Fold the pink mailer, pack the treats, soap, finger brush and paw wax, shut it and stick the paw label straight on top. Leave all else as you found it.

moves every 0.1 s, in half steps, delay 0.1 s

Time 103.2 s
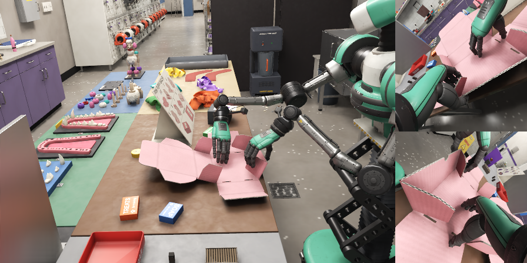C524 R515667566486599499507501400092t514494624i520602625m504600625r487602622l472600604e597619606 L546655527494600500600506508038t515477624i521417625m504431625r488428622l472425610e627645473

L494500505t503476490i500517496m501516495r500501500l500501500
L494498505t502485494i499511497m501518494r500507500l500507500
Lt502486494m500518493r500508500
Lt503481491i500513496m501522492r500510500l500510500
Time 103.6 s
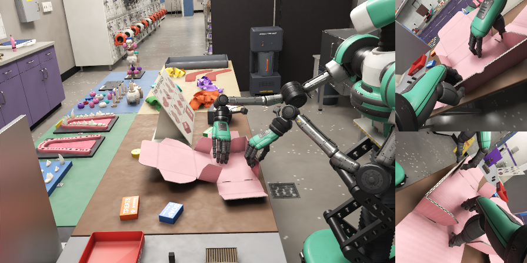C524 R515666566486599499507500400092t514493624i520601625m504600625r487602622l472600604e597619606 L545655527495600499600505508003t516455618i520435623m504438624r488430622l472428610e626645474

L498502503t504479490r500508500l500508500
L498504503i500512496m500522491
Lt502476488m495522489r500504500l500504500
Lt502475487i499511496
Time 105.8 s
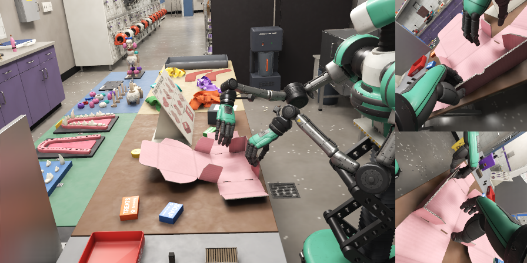C524 R517648569470595499507501400068t515507625i521592626m504588625r487588622l472583610e602623615 L544655528494600500600506507003t515457621i520438623m503441626r488441622l472439610e625645475

R490474513497500523500t500510500i500489500m500488500r500488500l500490500
R489482512496500525500t500510500i500488500m500488500r500488500l500491500
R486488512496500525500t500510500i500488500m500490500r500493500l500495500
R484496511497500523500t500509500i500488500m500495500r500495500l500497500
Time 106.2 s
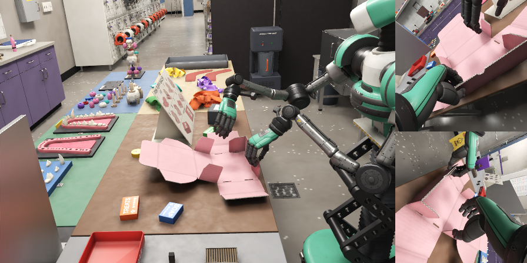C524 R515642572455589497507501400042t515518625i521578626m504573625r487573622l472571609e606625619 L544655528494600500600506507003t515457621i520438623m503441626r488441622l472439610e625645475

R483500512497500523500t500509498i500494499m500497499r500497500
R484506511498500519500t500499500i500499500m500499500r500499500 Lt504477489m502524485
Rt499500500i500499500r500499500
Rt501514496i499491498m500496499r500499500
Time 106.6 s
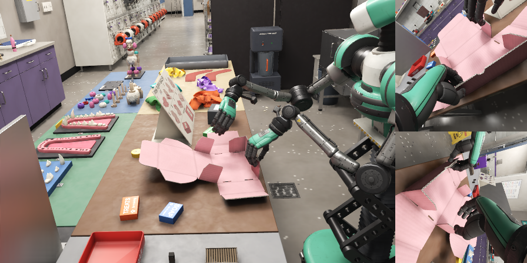C524 R512642574441581496507501400024t515528624i521569625m504567625r487568622l472569609e610628621 L544655528494600500600506507003t515458621i520438623m503441626r488441622l472439610e625645475

Rt500502500i500497500m500499500
Rt501509498i500496499m500497499 L500500500500500500500
Rt502517494i500491498m500495499
Rt504532485i499483494m500491497 L497502500t504474488i500513495m501526485r500501500l501501500
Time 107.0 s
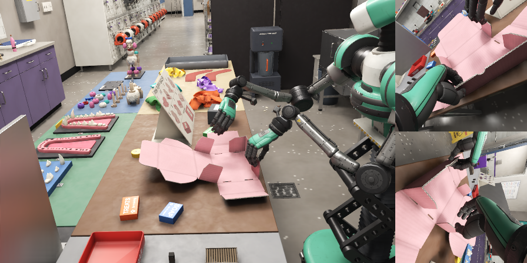C524 R512642574440580496507501400017t515532623i521564625m504565625r487567622l472568609e610628621 L544654528494600500600506507003t515458621i520439623m505442626r488441622l472439610e625645474

Rt503527487i499485494 Lt504473487r500502500l501502500
Rt502515492i500490496m500496498 Lt503471486
R497502500500500503500t499476508i501508502m500509503 L501504498
R492506504498500509500t499475508i501509503 L501510498500498497500
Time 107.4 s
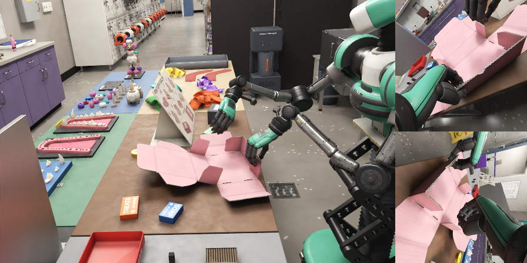C524 R511642574440580496507501400000t516552616i520558623m504556622r487567622l472568609e610628621 L544654528493600500600507507003t516460622i520440623m504444625r488443622l473441610e625645475

R484512505496500515500 L501514498
R474520508497500518500m500503501
R462530507498500519500 L501514498
R453540502i500500499
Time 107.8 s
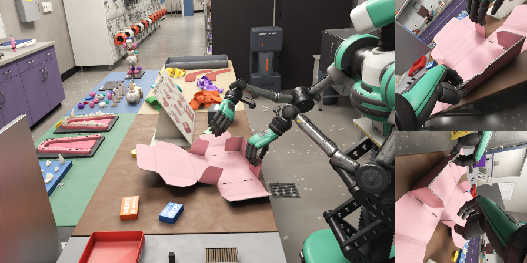C524 R508644575434575495508500400023t515528624i521567626m504566625r487567622l472568609e612630621 L544654528493600500600506507003t516460623i520440623m504444625r488443622l473441609e626645475

R453544499500500507500
R464534498
R477524497 Lt502470484m502524484r500501500l500501500
R481516498500500500500
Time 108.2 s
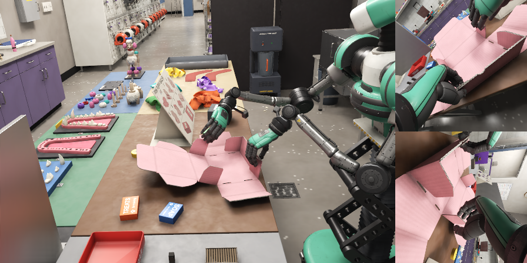C524 R500652575429571494508500400024t515527624i521567625m504566625r487567622l472568609e609629617 L544655528493600500600507507003t516460623i520440623m504444625r488443622l473441609e626645475

R484514498
R490510500
hold
hold
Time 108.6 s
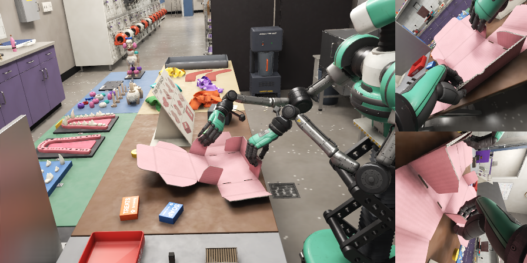C524 R497654575430571494508500400024t515527624i521567625m504566625r487567622l472568609e607628615 L544655528493600500600507507003t516460623i520440623m504444625r488444622l473442609e626645475

hold
hold
Rt500504500i500498500m500496500r500496500l500495500
Rt500505500i500497500m500495500r500495500l500494500
Rm500495500r500495500l501494500
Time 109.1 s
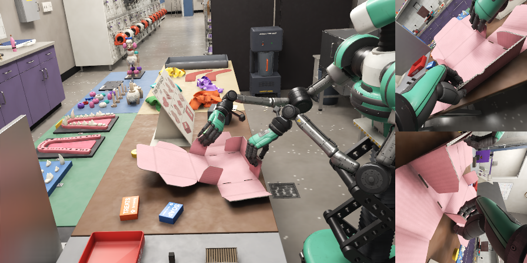C524 R497654575429571494508500400023t515527624i521566625m504566625r487566622l472568609e607628615 L544655528493600500600507507003t516460623i520440623m504444625r488444622l473442609e626645475

Rt500504500i500497501m500495500r500495500l501494500
Rt500504500i500497501m500495500r500495500l500494500
Rt500504500i500496500m500494500r500495500l500494500
Rt500504500i500494500m500494500r500495500l500494500
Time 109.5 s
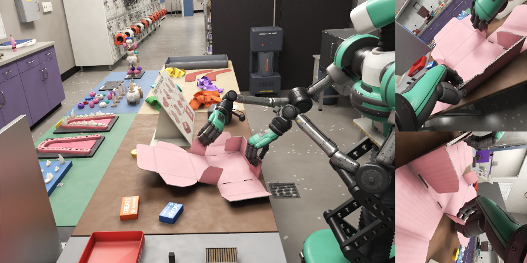C524 R497654575429571494508500400011t515534624i521562626m504558626r487559622l472558610e607628615 L544655528493600500600507507003t516460623i520440623m504444625r488444622l473442609e626645475

Rt500504500i500494500m500494500r500495500
Rt500504500i500494500m500495500r500495500
Rt500504500i500493499m500498499r500496500
Rt500502499i499498499m500498499r500495500l500497500
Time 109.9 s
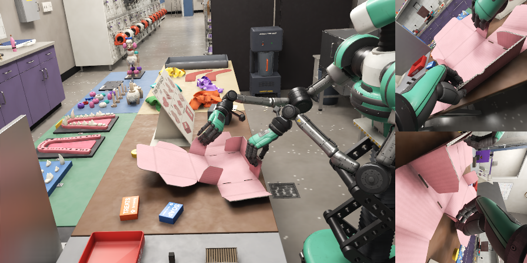C524 R497654575429571494508500400003t515537625i521556626m504553626r487553622l472554610e607628615 L544655528493600500600507507003t516460623i520440623m504444625r488444622l473442609e626645475

Rt501511496i499495498m500496498r500496500l500496500
Rt502519492i499492496m500493497 Lt501470485m502525484
Rt502523490i499489495m501492496r501496498
Rr501495498
